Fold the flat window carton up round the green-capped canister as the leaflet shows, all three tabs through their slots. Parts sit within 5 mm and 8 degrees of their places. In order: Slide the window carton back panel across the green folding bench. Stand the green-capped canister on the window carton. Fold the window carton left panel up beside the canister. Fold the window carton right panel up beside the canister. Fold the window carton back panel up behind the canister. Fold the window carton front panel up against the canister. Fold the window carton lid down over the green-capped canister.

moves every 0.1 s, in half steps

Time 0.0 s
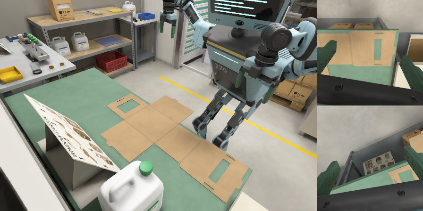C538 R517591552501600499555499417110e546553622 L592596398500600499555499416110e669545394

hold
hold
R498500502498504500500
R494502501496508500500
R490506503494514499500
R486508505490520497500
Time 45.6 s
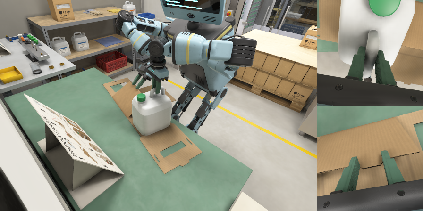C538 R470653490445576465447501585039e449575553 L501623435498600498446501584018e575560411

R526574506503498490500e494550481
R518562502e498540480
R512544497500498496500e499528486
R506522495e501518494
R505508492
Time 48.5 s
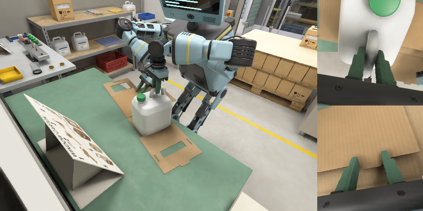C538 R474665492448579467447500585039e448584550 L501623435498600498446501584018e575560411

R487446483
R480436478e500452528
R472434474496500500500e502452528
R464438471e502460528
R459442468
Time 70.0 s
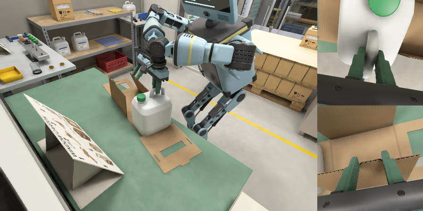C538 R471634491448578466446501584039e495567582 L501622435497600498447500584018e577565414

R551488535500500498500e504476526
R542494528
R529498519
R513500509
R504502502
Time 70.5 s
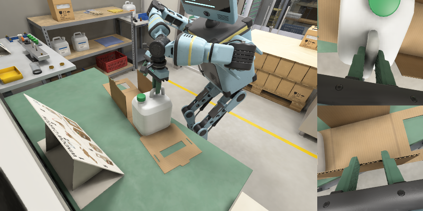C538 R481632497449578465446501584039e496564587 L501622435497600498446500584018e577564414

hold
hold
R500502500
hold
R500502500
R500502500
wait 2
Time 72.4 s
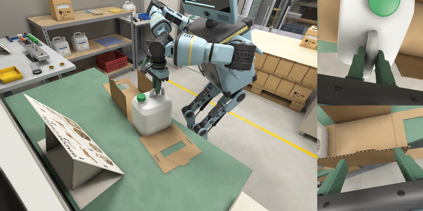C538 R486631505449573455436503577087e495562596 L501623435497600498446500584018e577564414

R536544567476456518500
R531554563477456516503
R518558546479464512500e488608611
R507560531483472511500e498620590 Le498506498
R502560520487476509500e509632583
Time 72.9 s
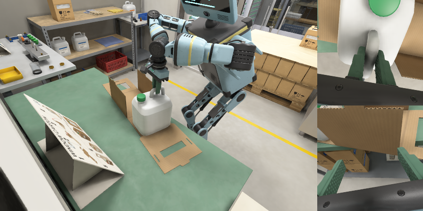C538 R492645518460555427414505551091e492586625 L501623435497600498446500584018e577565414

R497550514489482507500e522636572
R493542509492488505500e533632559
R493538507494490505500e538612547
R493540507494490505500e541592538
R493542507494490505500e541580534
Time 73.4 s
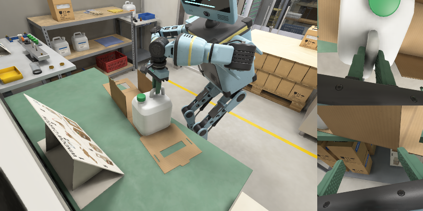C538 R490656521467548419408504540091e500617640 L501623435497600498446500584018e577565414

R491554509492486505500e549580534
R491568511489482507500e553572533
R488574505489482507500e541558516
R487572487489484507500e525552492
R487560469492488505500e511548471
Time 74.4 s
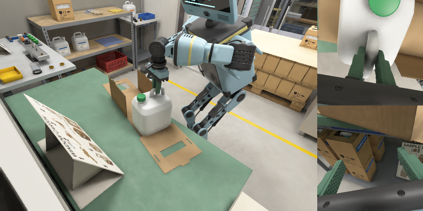C538 R484681509478537410403500524091e510644633 L501623435497600498446500584018e577565414

R492514471
R497508486500500500500
hold
hold
R498484500
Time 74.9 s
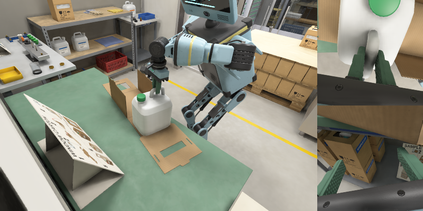C538 R483682506478537410403500524091e510647630 L501623435497600498446500584018e577565414

R498468500e501498506
R496452500e503500508
R498442500e497494508
R499428494e488482503
R501418488e480476494
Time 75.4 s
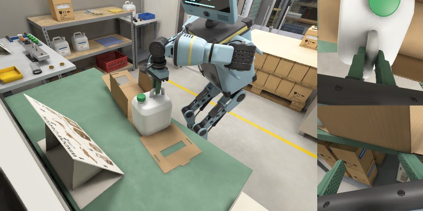C538 R483666506478537410403500524090e509645631 L501623435497600498446500584018e577565414

R506414480e477474488
R510416475500498500500e474474480
R513418469498494502500e470472473
R517420463496490502500e469470469
R524424458496490500500e469470461
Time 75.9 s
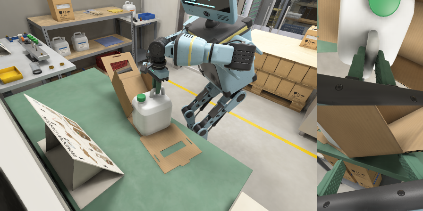C538 R487643498483536408402500519091e502638626 L501623435497600498446500584018e577565414

R526428452498490500500
R531436446498488502500
R533442441496488502500
R536450437496490500500
R538456435498490500500e484482432
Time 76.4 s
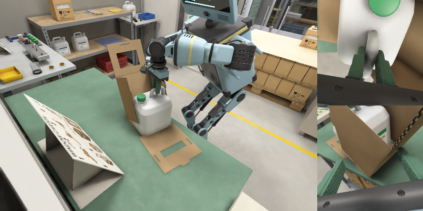C538 R497627483492533406400501509091e496632610 L501623435497600498446500584018e577565414

R537466439498490502500e487482437
R533478447498492500500e493486445
R528486454498492500500e498494454
R524488458498494500500e502498458
R521494464498496500500
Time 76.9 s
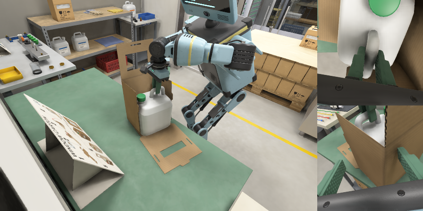C538 R505621470498531405400500502091e494629595 L501623435497600498446500584018e577565414

R519496471498496500500
R514500475500496500500
R512500481500496500500
R507500489
hold
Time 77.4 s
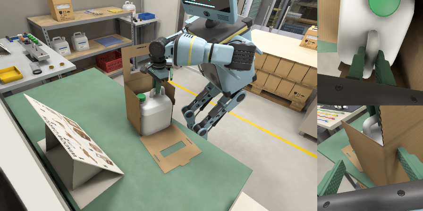C538 R508621466501530405400500499091e495629589 L501623435497600498446500584018e577565414

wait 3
R498502498
R498502496
hold
hold
R498502498
hold
hold
L502510496
R500502496 L500504498
L493502509
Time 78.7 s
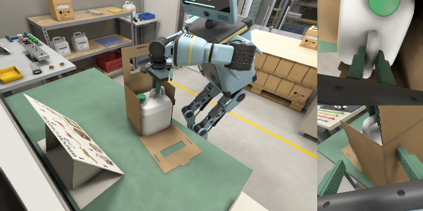C538 R508621465501531405400500499091e495629589 L501622435497600498446500584018e577565414

L486502523500498500500
L483502531
L484502527
L489502515
hold
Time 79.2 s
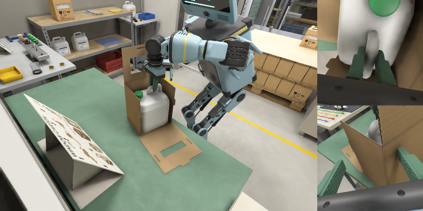C538 R508621465501531405400500499091e495629589 L497622441497600498445500584018e572563417

L500502500
hold
hold
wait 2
R502500502
hold
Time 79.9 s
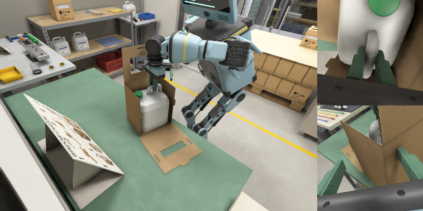C538 R509621465501531405400500499091e495629589 L497623441497600498445500584018e572563417

R500500500
hold
hold
L500502500500500500528
hold
hold
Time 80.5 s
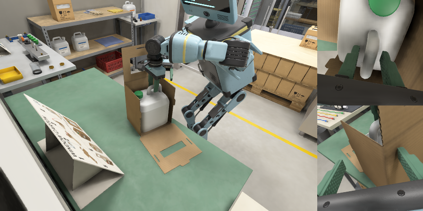C538 R509621465501531405400500499091e495629589 L497623441497600498445500584044e572563417

hold
hold
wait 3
L500488498
L502464496
L510444483500508504505e523488494
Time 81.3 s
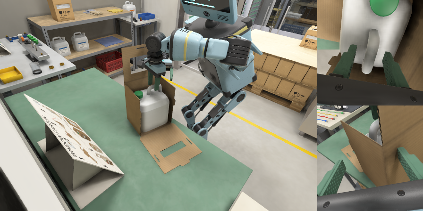C538 R508621465501531405400500499091e495629589 L497617440497600498446500584046e573562418

L524436460501520510500e548496476
L538450435503530514512e570508462
L545472418504538518500e584526451
L550494410504542520507e591542450
L552502408504544522500e592548456
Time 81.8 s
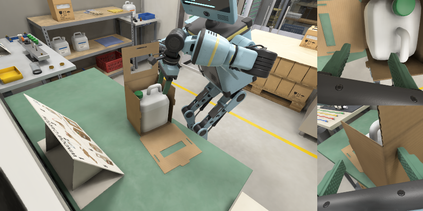C538 R509621465501531405400500499091e495629589 L509609420481598505477490597066e592566407

L550514414504544520505e583554465
L545530418504546522500e577558472
L541554425504546522500e570562478
L538570437504544520500e561558485
L533578443504544520503e551554490
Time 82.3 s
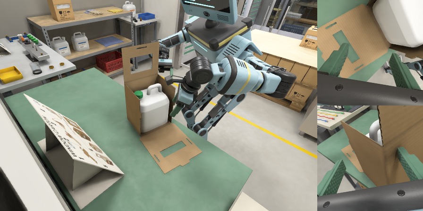C538 R509621465501531405400500499091e495629589 L520621400467592521521486597074e613582400

L531582444504544522500
L533584443504542522500
L535582445502542520500
L533580447502542520504
L533582445504544522500
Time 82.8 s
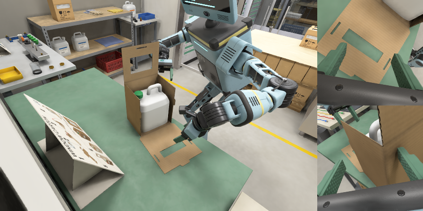C538 R509621465501531405400500499091e495629589 L529644385462584539560490580078e619592399

L533582445504542522500
L533578447502540520500
L530568456502536518500
L523552466501528514500
L514532477499518508503e456508502
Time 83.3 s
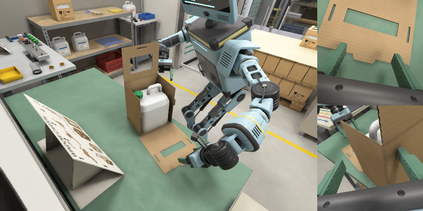C538 R508621465501531405400500499091e495629589 L537662373464577553583499556079e608598399

L505512490500508504500e478502502
Le494502499
hold
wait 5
L498500500
hold
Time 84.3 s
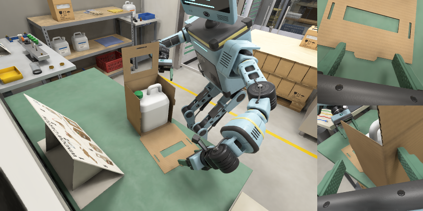C538 R509621465501531405400500499091e495629589 L537663372465577554584500555081e605598399

hold
hold
L498516504500500500491
L494532505500500500484e480504500
L492540505e476504504
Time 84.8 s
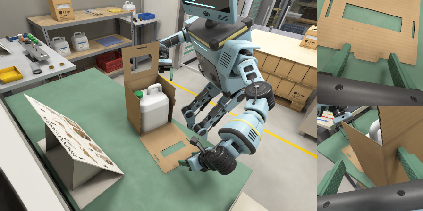C538 R509621465501531405400500499091e495629589 L536667373465577554584500555065e603598399

L492538503e478508504
L498532504e482510500
L498522500e486506503
L500510500
hold
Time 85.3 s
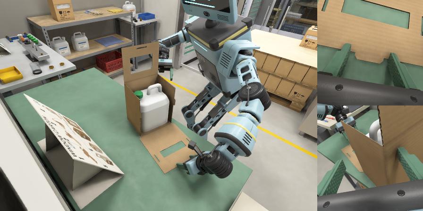C538 R509621465501531405400500499091e495629589 L536673373465576554584500555065e599600400

hold
L500506502500500500460
L500504500500500500460
L500506500500500498460
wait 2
L500504502500500500460
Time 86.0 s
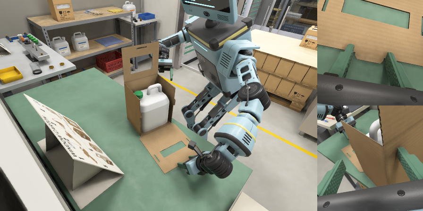C538 R509621465501531405400500499091e495629589 L535673373465576554584500555049e598600400

L502504502500500500460
L502506502500502498490
L500506502500502498490
L500506502500500500490
hold
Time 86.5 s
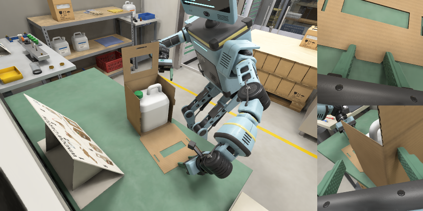C538 R509621465501531405400500499091e495629589 L535673373465576554584500555049e598600400

hold
hold
hold
L500486502
L500464504
L497438508502500500500
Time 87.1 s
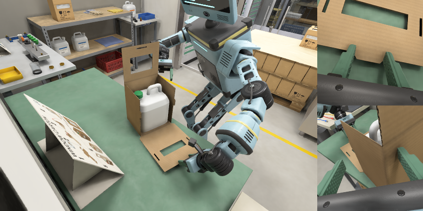C538 R508621465501531405400500499091e495629589 L535667373465577554584500555049e600598400

L493424511506502504500
L488416517511502507500
L486414523515500509500
L483416531517500512500
L479418536517500512500
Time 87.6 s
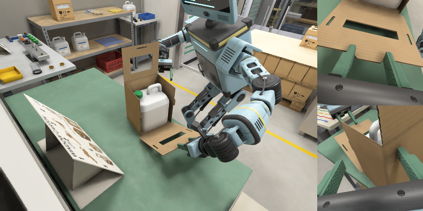C538 R508621465501531405400500499091e495629589 L532645379460568562584500555049e606590399

L474420542517502512500
L470424546517502512500
L467430551517500512500
L465436555519500512500
L463444559519502512500
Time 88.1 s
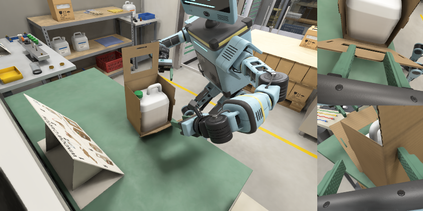C538 R508621465501531405400500499091e495629589 L523626393453553571584500555049e610587399

L458448565517502512500
L458456569517500510500
L458464567517500510500e500504500
L463474561515502509500
L467482551511502507500
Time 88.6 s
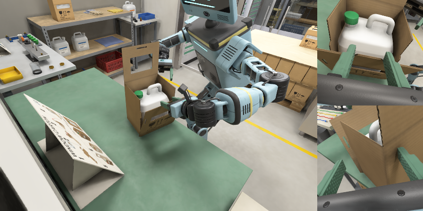C538 R508621465501531405400500499091e495629589 L512615410449538577584500555049e610586399

L472488544510502505500
L477492536506500504500
L483496529
L486498523
L488500519
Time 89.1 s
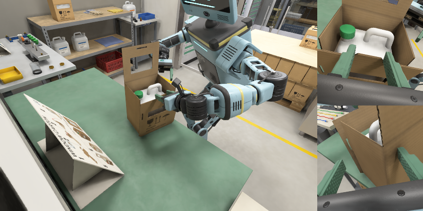C538 R508621465501531405400500499091e495629589 L506613418448534578583500555049e608585400

L488500519
L490500517
L490500517
L491502515
L493502513
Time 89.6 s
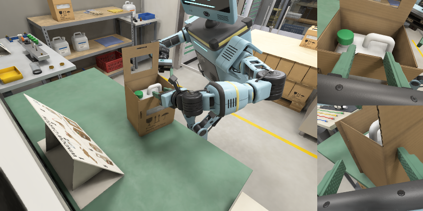C538 R508621465501531405400500499091e495629589 L504613422448534578583500555049e607584400

hold
L498502504
hold
L500502502
R500498500
R495484508
R490466517
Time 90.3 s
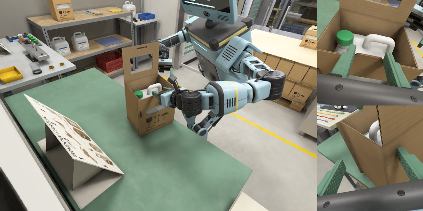C538 R508620466501531405400500499091e495629590 L503613423448534578583500555049e606584400

R495442516e483460507
R501422508e482448494
R506408503e485440485
R506410499e487440483
R504420498500498500500
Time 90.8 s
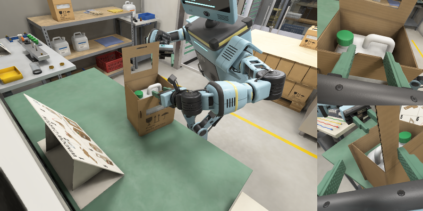C538 R509599468501531405400500499091e491615588 L503613423448534578584500555049e606584400

R506438497
R513462483502498500500
R521488468504498500500
R528504458508498501500
R530512456510498501500
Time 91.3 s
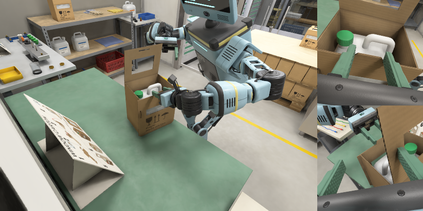C538 R513591462503534406400500497091e491607579 L503613423448534578584500555049e606584400

R532520453512498501500
R532530451512498501500 L500502502500502498527
R530536454512496501500
R525540464512496501500e515490461 L500500498500500500500
R518534475510498501500 L500498498
